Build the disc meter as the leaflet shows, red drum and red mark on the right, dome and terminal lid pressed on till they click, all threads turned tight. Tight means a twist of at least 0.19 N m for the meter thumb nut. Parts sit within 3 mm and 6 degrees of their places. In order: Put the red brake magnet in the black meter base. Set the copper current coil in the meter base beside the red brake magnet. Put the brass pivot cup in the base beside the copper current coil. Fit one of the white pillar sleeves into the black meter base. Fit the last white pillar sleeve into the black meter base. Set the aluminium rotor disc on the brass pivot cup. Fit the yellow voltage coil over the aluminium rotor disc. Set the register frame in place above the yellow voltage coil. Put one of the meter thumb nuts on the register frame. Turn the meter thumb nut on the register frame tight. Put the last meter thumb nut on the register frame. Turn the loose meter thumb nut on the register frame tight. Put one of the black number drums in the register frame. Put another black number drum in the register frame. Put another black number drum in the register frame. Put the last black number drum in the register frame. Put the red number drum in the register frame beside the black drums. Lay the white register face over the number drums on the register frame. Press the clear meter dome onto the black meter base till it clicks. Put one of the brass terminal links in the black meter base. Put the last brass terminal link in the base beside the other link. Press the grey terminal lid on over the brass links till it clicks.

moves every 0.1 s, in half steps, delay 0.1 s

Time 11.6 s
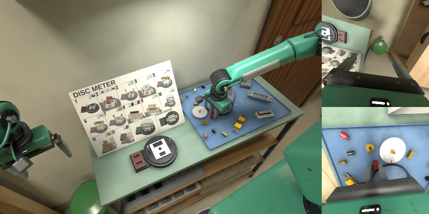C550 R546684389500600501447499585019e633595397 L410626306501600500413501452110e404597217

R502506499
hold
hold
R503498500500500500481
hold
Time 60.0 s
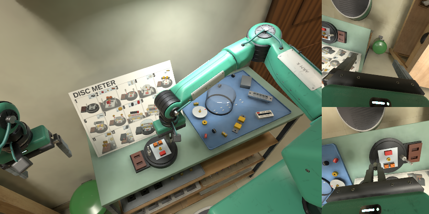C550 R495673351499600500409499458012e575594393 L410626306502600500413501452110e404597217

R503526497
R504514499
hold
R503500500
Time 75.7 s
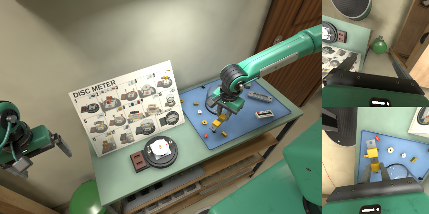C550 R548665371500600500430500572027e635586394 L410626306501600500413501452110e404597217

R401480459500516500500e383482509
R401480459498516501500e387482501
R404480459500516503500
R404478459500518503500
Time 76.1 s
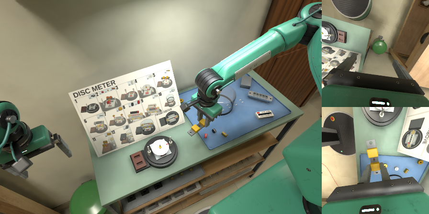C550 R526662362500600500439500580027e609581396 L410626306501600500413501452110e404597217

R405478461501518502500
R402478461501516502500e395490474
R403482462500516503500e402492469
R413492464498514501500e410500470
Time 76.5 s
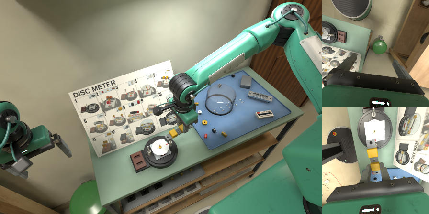C550 R504658354500600501450499587027e586579392 L410626306501600500413501452110e404597217

R428504469500512503500
R460520482500508503500
R486532493
R500524500
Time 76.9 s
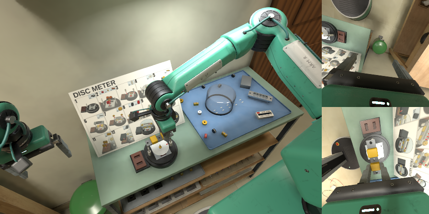C550 R489659347499600500458500591027e571580387 L409626306502600500413501452110e404597217

hold
hold
hold
R506500500
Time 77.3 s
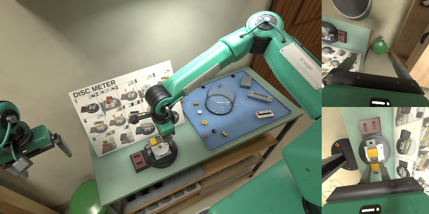C550 R488662347499600500458500591027e570582387 L410626306501600500413501452110e404597217

R506504500
R504506502
R503504500
R502504499
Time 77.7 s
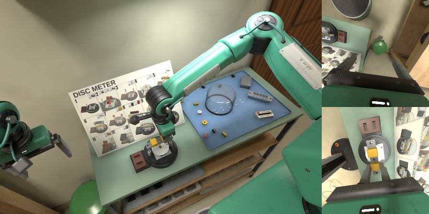C550 R488663348499600500458500591027e570582387 L410626306502600500413501452110e404597217

R503504497
R504506499
R503504500
R503502500
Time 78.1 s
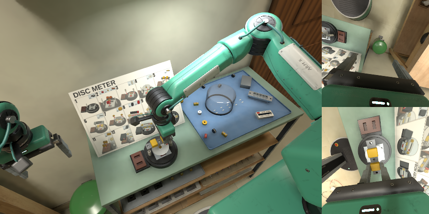C550 R488665348499600500458500591027e570583387 L410626306502600500413501452110e404597217

hold
hold
hold
R502510499
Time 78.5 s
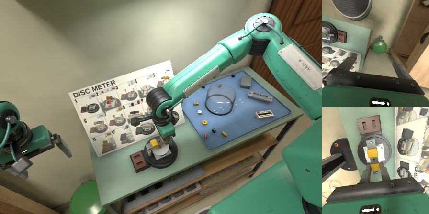C550 R488665348499600500458500591027e570583387 L410626306502600500413501452110e404597217

R502524499
R504532499
R504530499
R503522497
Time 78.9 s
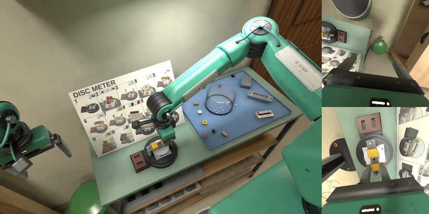C550 R489671348499600500458500591027e569586388 L410626306502600500413501452110e404597217

R502512499
R502504499
hold
hold
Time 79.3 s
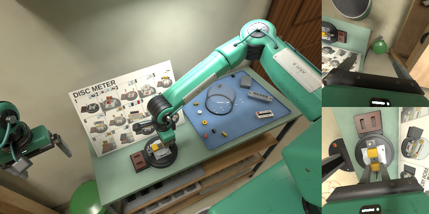C550 R488674348499600500458500591027e568588388 L410626306501600500413501452110e404597217

hold
R503500500500500500510
R503500500500500500506
hold
hold
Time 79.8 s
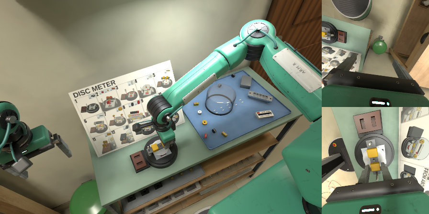C550 R488674348499600500458500591033e568588388 L410626306502600500413501452110e404597217

R504486499
R506468500
R526460512500504500513
R562468531500512500500e561474518
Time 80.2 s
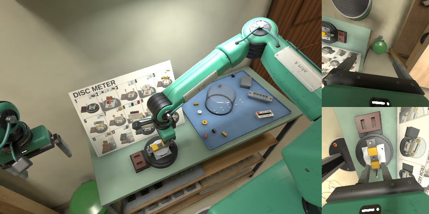C550 R489670348499600500459500591033e569587388 L410626306502600500413501452110e404597217

R589480547500520500500e590476528
R598488555500522500500e602486528
R598492555500520500500e606490524
R600492554500520500500
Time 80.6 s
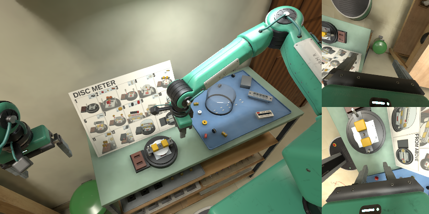C550 R507666359499600500472499596046e586582393 L410626306501600500412501452110e404597217

R598490552500520500500
R600490554502522499500
R598492552500522497500e608500499
R597492554499522498500e610502492
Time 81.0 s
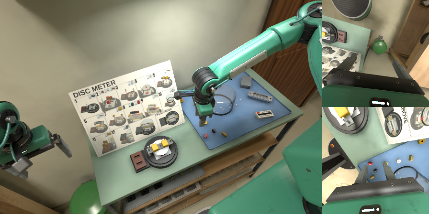C550 R528665370499600501487499599046e611581396 L410626306502600500413501452110e404597217

R597492554500520500500e613506487
R600492554500520500500e612510479
R600492554502520499500
R600492554502522499500
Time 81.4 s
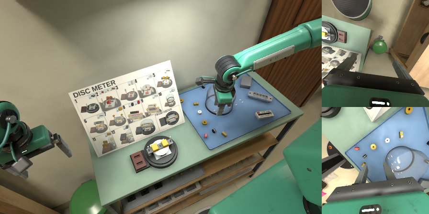C550 R549663382498600500502500600046e636582393 L410626306502600500413501452110e404597217

R597490554500522500500
R597492554499520498500e595522460
R598492555500520497500e587522456
R597492554502522499500e581528453
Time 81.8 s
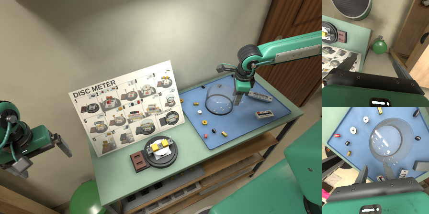C550 R570661394499600500518500598046e659587385 L410626306502600500413501452110e404597217

R597492554502522499500e576532453
R598490555500520500500e567532452
R597496554500520500500
R594506553502520499500
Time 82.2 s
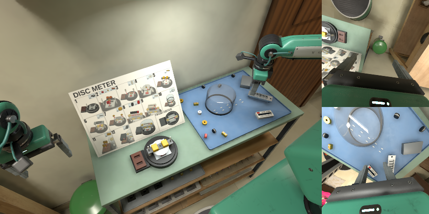C550 R591660406498600500533500594046e677594373 L410626306501600500413501452110e404597217

R583526547502518499500
R566558536500514497500
R541572523500510497500
R518562511
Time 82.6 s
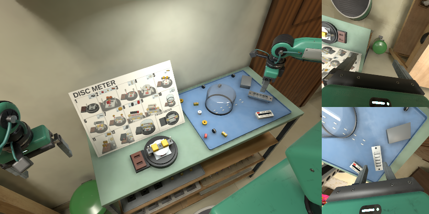C550 R607669415499600500544500590046e686601366 L410626306501600500413501452110e404597217

R506538500
R502516496
R500502497
hold
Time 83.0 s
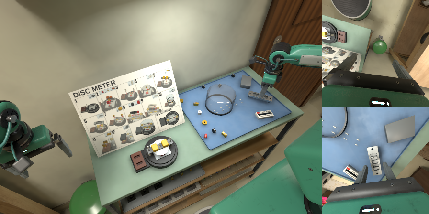C550 R608676416500600501545499589046e686603366 L410626306501600500413501452110e404597217

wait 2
R500504497
R500510497
R500514497
R500514500501500502500
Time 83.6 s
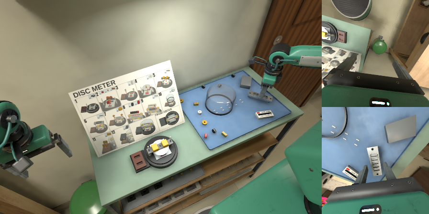C550 R608677416500600501545499589046e686604366 L410626306501600500413501452110e404597217

R500516500
R502520499e498512504
R500522497
R502522496
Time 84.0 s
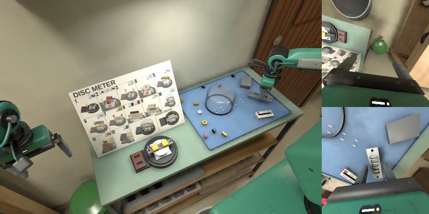C550 R608681416499600501545499589046e685605366 L410626306501600500413501452110e404597217

R502512499
R502506499
hold
hold
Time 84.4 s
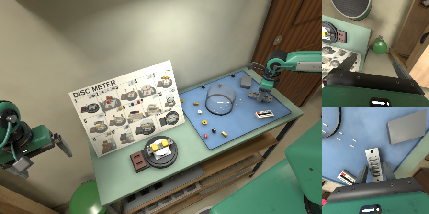C550 R608685416499600501545499589046e685606367 L410626306501600500413501452110e404597217

R500498500500500500460
R500498500500500500460
R500498497500500500460
R500498497500500500490
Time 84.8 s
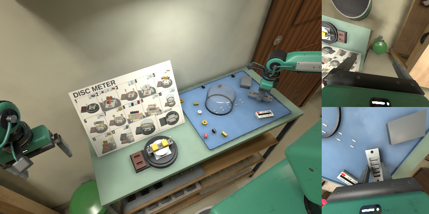C550 R608685416499600501545499589034e685606367 L410626306501600500413501452110e404597217

R502498499500500500490
R502498499500500500490
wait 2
R500476497
R497452497
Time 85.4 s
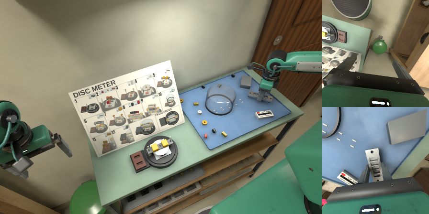C550 R608685416499600501546499589034e685606367 L410626306501600500413501452110e404597217

R492422494500498500500
R480406486500496500500
R456406474500490500500
R436422463500486500500
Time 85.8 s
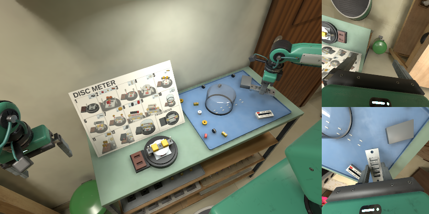C550 R606670415499600501544499590034e686604366 L410626306501600500413501452110e404597217

R420446453499484498500
R412468447499482498500e446460547
R405484442500480500500
R403490444501480502500
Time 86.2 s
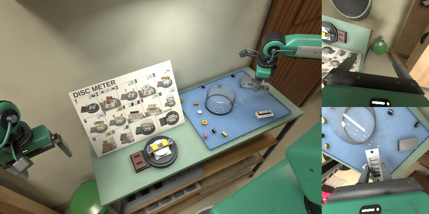C550 R590658406500600501533499594034e678598373 L410626306501600500413501452110e404597217

R402494442498478501500
R403496444498478501500e414468551
R405496442498480501500e407464546
R405494442501480502500
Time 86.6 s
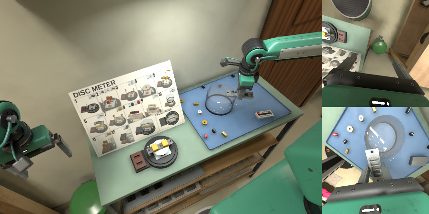C550 R568657393500600501518499598034e661591384 L410626306501600500413501452110e404597217

R403494444501480502500
R405494445498480501500
R405494445498480501500e385478526
R403494444498480501500
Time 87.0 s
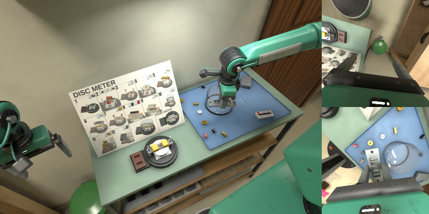C550 R547656381500600501503499600034e639585393 L410626306501600500413501452110e404597217

R403494444501480502500
R403496444501480502500
R403494444500478503500e384494500
R405494445498478501500e388494494
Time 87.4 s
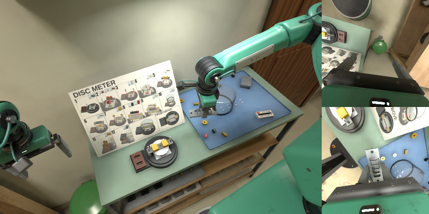C550 R526655369500600501488499599034e613582396 L410626306501600500413501452110e404597217

R406494444498480501500e388496486
R406494444500480500500
R405494445501480502500
R406496447500480503500
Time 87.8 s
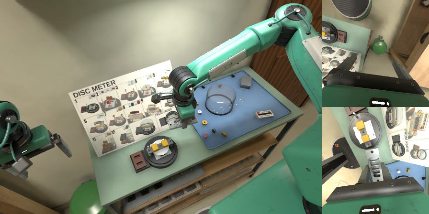C550 R505654357500600500473500596034e589581393 L410626306501600500413501452110e404597217

R414504450500482503500
R429514458501484502500
R459528474
R486536491498496501500
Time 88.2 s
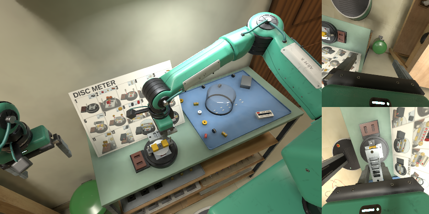C550 R486656347499600500460499591034e569583387 L409626306502600500413501452110e404597217

R502526499
hold
hold
hold
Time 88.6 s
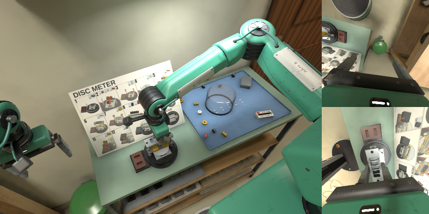C550 R484661345499600500458500591034e566587387 L410626306501600500412501452110e404597217

R503500500
R504504502
R503506500
R503506500
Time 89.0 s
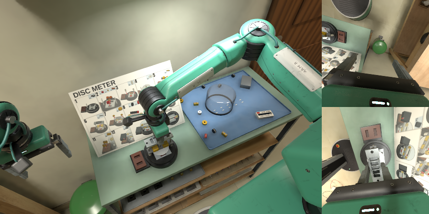C550 R484662345499600500458500591034e566587387 L410626306502600500413501452110e404597217

R502504499
R503504500
R504506499
R503506497
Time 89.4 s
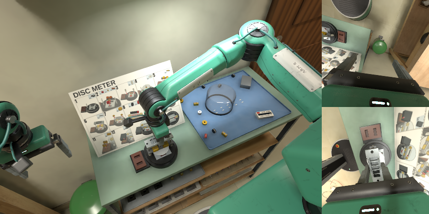C550 R483663345499600500458500591034e566588387 L410626306501600500413501452110e404597217

R502502499
hold
hold
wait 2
R504510499e495502497
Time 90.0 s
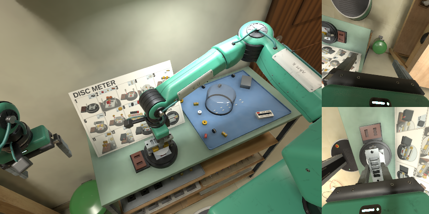C550 R483664345499600500458500591034e565588387 L410626306502600500413501452110e404597217

R504522499
R502526499
R502524499
R504518499
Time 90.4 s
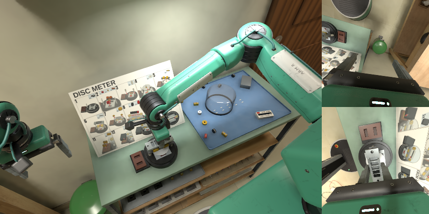C550 R483668345499600500458500591034e565590387 L410626306502600500413501452110e404597217

R504510499
hold
R502500499
hold
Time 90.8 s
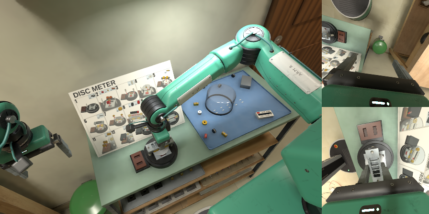C550 R484671345499600500458500591034e564591387 L410626306501600500413501452110e404597217

hold
R502500499500500500510 L503482500
R502496499500500500505 L506468500499498498478
R503480500 L514478504495490497500
R507462502 L525500507490482495500
